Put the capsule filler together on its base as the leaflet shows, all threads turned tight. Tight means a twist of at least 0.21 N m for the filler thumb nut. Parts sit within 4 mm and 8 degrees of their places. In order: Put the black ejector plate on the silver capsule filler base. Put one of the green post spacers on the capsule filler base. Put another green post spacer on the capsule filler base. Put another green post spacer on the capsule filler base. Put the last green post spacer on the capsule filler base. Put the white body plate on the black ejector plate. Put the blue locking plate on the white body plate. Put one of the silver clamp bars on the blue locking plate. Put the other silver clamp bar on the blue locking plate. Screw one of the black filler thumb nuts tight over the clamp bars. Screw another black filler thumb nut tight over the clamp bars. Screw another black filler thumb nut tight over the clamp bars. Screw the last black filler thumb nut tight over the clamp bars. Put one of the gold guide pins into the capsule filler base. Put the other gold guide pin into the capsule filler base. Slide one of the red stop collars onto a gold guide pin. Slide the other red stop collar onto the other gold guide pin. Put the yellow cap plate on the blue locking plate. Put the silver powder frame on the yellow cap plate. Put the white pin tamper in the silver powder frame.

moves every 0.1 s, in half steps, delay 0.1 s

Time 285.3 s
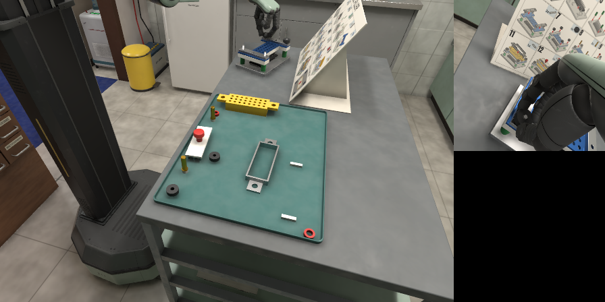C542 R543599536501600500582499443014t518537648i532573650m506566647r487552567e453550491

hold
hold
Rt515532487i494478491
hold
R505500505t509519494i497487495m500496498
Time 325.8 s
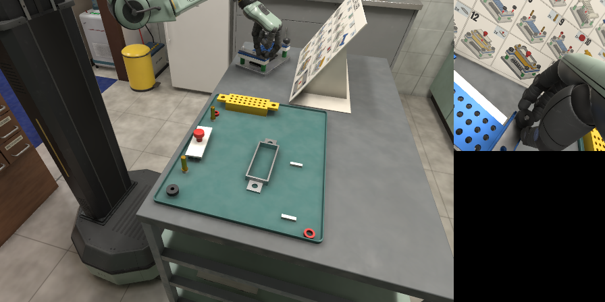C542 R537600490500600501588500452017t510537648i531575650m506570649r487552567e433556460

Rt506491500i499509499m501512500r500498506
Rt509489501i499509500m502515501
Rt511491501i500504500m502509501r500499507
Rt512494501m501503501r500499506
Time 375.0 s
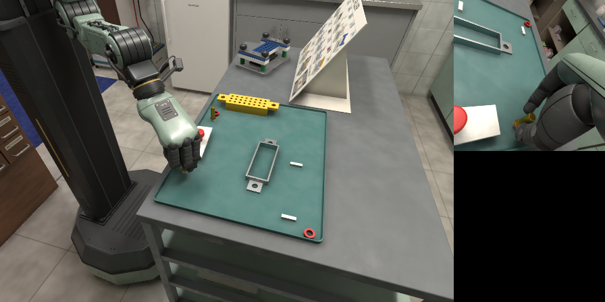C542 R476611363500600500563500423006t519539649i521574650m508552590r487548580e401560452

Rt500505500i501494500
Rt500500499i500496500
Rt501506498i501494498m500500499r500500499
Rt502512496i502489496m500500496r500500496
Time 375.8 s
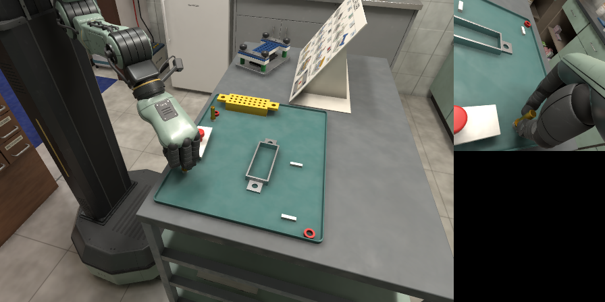C542 R476612363500600500563500423000t519544648i522569650m508552586r487548576e401560452

R505464512m500500496r500500497
R512452526m500500496r500501497
R520444544
R530440565m500500496r500501497
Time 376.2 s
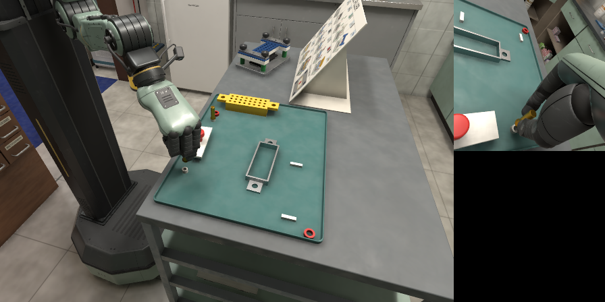C542 R477604366500600499563499423000t519544648i522569650m508553581r487549572e400560452

R538446581
R542462590m500501497r500501497
R543472593
R544478591
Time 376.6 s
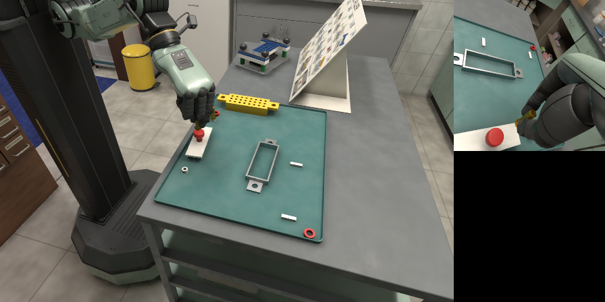C542 R485593382500600499563499422000t519544648i522569650m508553577r487550569e396560453

R542484590r499501499
R543486593
R543486593
R545486595
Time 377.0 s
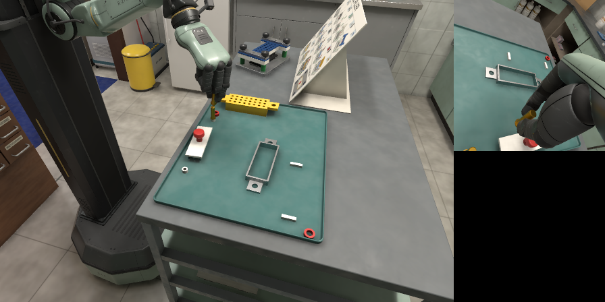C542 R494589402500600499563499422000t519544648i522569650m508554576r486551567e395560450

R546486598
R546488600
R548488600
R547490602
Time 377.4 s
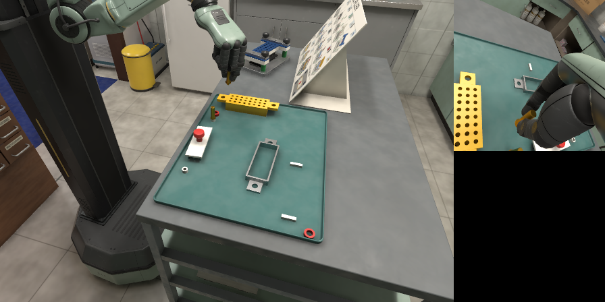C542 R504585423500600498563499422000t519544648i522569650m508554576r486551567e401561446

R549490602
R549490602
R547492602
R547494602
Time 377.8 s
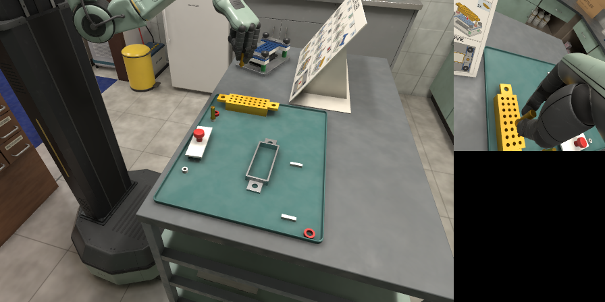C542 R514583445500600499563499422000t519544648i522569650m508554576r486551567e415560448

R547494602
R547494602
R547496602t504515495
R547498602
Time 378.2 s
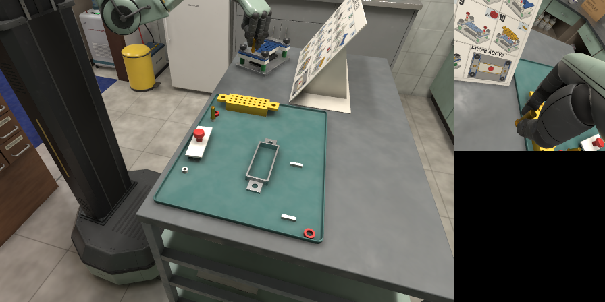C542 R525582468500600499563499422000t519544648i522569650m508554576r486551567e429557457

R548498600
R548502600
R545508602
R545514602
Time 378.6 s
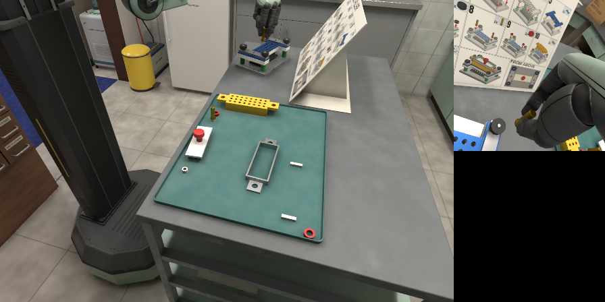C542 R535582490500600499563499422000t520544648i522569650m508554576r486551567e443551469

R546516600
R542516590
R539516584
R535518574
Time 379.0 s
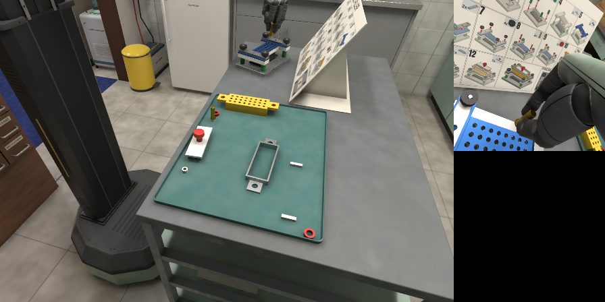C542 R545586512499600499563499422000t520544648i522569650m508554576r486551567e454540483

R530516563
R524518553
R518520537
R511520521
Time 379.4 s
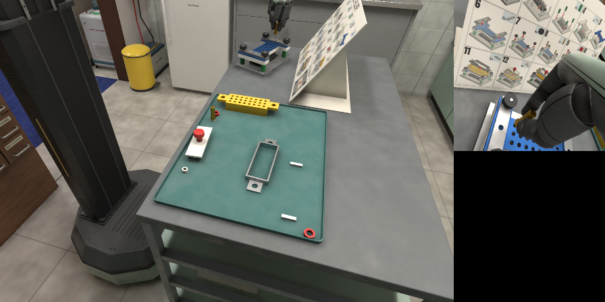C542 R552590527499600499563499423000t520544648i522569650m508554576r486551567e463528493

R504512507
hold
hold
hold
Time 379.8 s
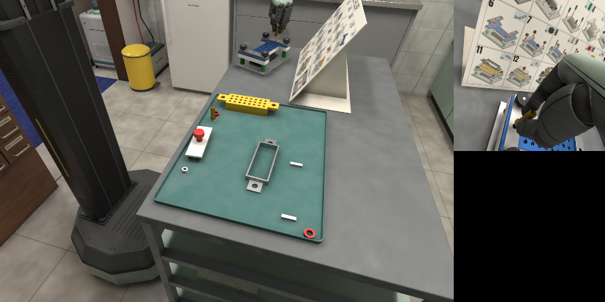C542 R553592530500600499563500423000t520544648i522569650m508554576r486551567e465525496

R500502500499500498500
R500502502495500495500
R498502501495500495500
R496502501495500495500
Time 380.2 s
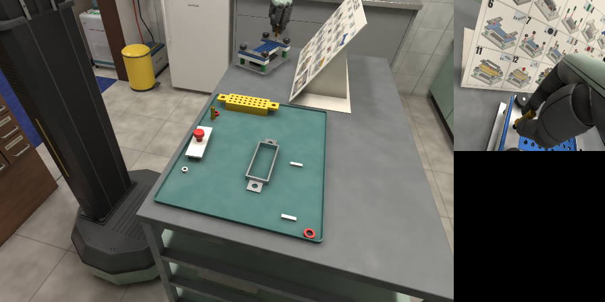C542 R553593530502600498563497423000t520544648i522569650m508554576r486551567e464525496

R496502499495500495500
R498502500495500495500
R498502500495500495500
R496504501495500495500
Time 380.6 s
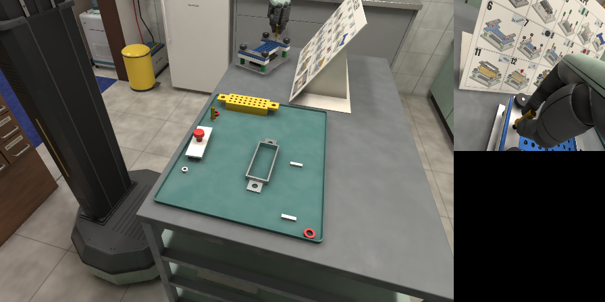C542 R553593530506600494563492423000t520544648i522569650m508554576r486551567e463526497

R498506500
R498506500
R500506498
R500508500
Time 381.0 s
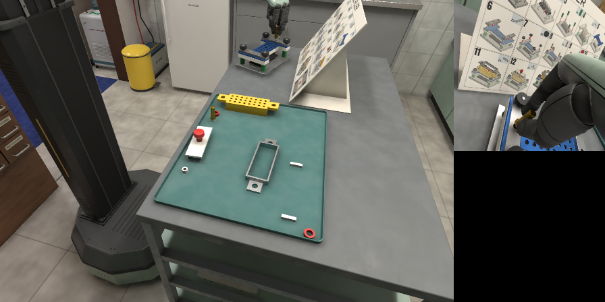C542 R552594530508599492563489423000t520544648i522569650m508554576r486551567e463526498

R500508500
R500506500
R500506500
R500506500
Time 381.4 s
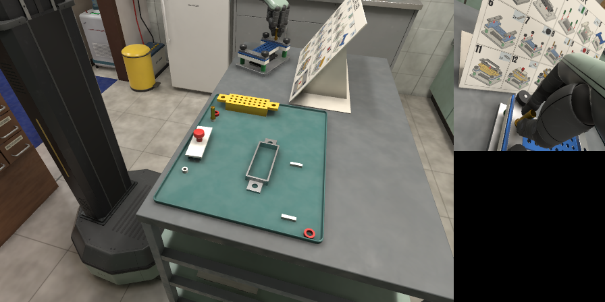C542 R552596530508599492563489423000t520544648i522569650m508554576r486551567e463525498

R500504500
hold
hold
hold
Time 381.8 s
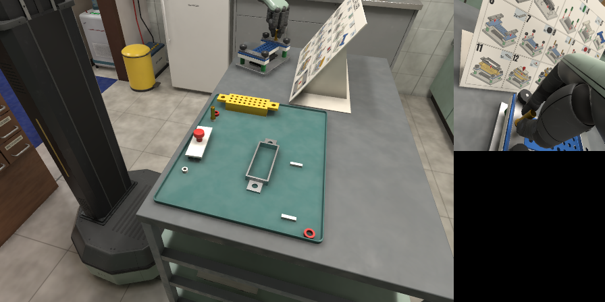C542 R552597530508599492563489423000t520544648i522569650m508554576r486551567e463525498

Rt501507498i501492497
Rt500499500i500499500
Ri500501500
hold
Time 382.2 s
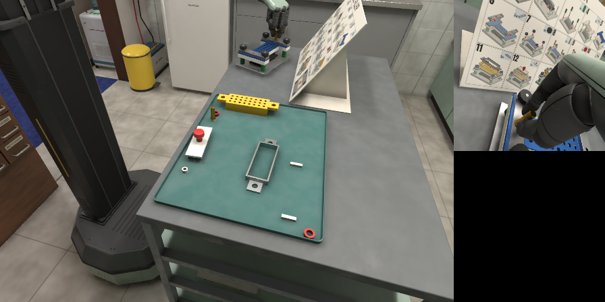C542 R552597530508599492563489423000t519542649i521570651m508554576r486551567e463525498

Rt501500500i500501500
Rt501499500i500501500
Rt500495500i499505500m500500501r500500501
Rt500492500i499508499m500500502r500498506
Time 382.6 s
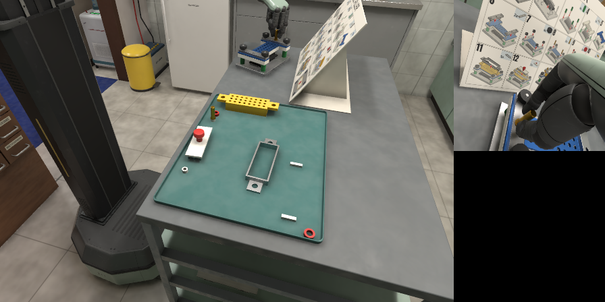C542 R552597530508599492563489423002t520541649i521572651m508554576r486551567e463525498

Rt500494500i499506499m500499508r501499506
Rt500497500m500499506r501499506
Rm500497506r501499506
Ri500499500m500498505r500499506
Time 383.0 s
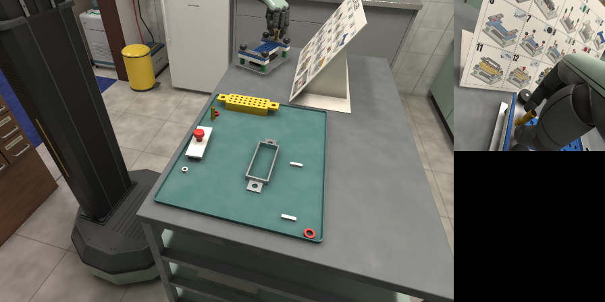C542 R552597530508599492563489423011t520535649i521578650m508552583r487550574e463525498

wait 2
R500498500m499501502
hold
R500498500
Rm500501502
